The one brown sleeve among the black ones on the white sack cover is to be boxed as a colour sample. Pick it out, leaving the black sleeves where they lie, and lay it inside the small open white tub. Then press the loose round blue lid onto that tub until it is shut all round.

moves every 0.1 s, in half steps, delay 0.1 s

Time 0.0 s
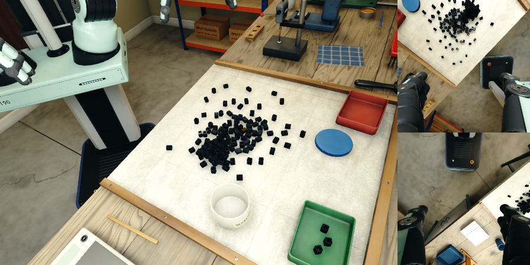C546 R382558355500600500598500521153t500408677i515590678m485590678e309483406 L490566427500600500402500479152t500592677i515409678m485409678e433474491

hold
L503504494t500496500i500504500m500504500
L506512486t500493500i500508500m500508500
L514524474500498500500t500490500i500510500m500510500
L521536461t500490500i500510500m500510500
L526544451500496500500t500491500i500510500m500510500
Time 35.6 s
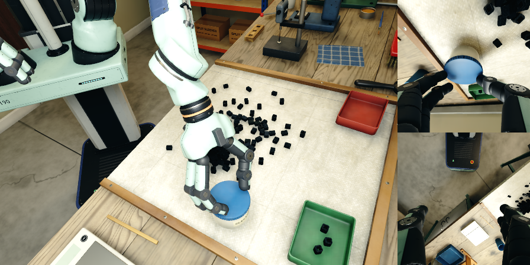C546 R382558355500600500598500521153t500408677i515590678m485590678e309483406 L499619319524587457577510563057t500539675i515455677m485465677e470517425

L500526500
L500520500
L500514500
L500510500
L500504500
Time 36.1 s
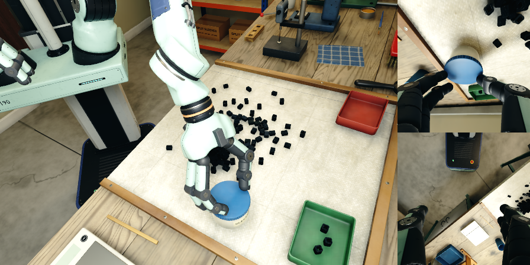C546 R382558355500600500598500521153t500408677i515590678m485590678e309483406 L499619318523587457577510563057t500539675i515455678m485465677e470517425

L500498500
L500494500
L500490500
L500490500
L500492500
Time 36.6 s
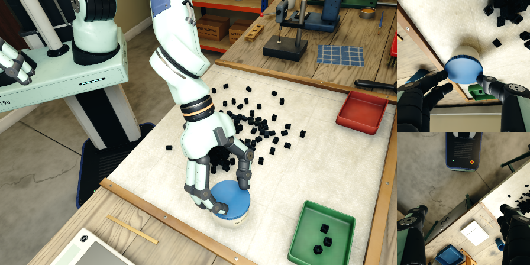C546 R382558355500600500598500521153t500408677i515590678m485590678e309483406 L499618319522588458577511563057t500539676i515456678m485465677e470516426

hold
hold
hold
L500502500
L500506500
L500508500
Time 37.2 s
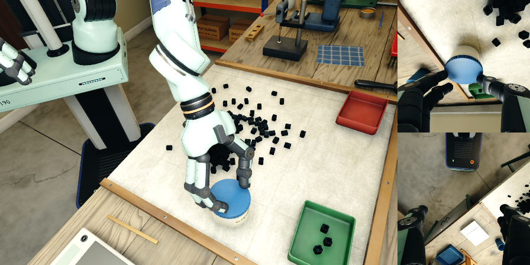C546 R382558355500600500598500521153t500408677i515590678m485590678e310483406 L499617319522588458577511563057t500539676i515456678m485465677e470516426

L500508500
hold
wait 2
Lt500497500i500506499m500499500
L500496500t500503500i500501499m500493500
L500494500t500511501i500494500m500486501
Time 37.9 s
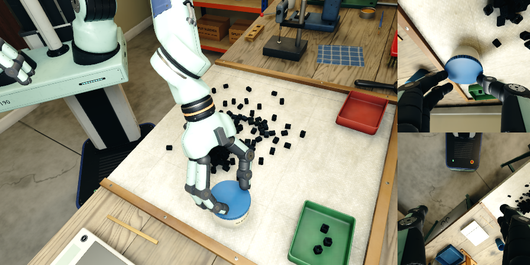C546 R382558355500600500598500521153t500408677i515590678m485590678e309483406 L499618319522588458577511563057t500540676i515456678m485465677e470516426

L500492500t500513500i500492500m500486500
L500490500t500510500m500490500
L500484500
L497470503
L493452510
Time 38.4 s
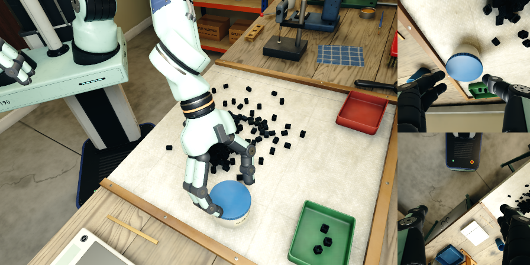C546 R382558355500600500598500521153t500408677i515590678m485590678e309483406 L499616319522588458577511563081t500553676i515450678m485449678e470515427

L485434522
L478424535
L473426544
L473438547
L478456537
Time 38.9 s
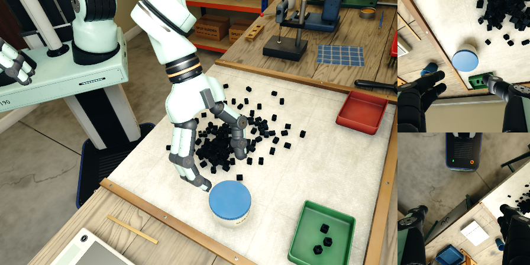C546 R382558355500600500598500521153t500408677i515590678m485590678e310483406 L494599325523588457577511563081t500553676i515449678m485449678e466503436

L485472525
L493488512
L497496503
hold
hold
